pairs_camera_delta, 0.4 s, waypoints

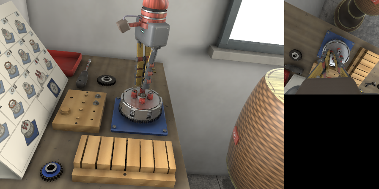R 6 -40 649, -12 83 54, 47 53 -71, 14. Base. Camera 1256, 12 -83 -55

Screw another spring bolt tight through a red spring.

position x=+1 y=-8 z=-3 rotation rx=+6.4 ry=-45.2 rz=-29.8 grip=+1 | base forward=+0 left=+0 turn_left=+0.0
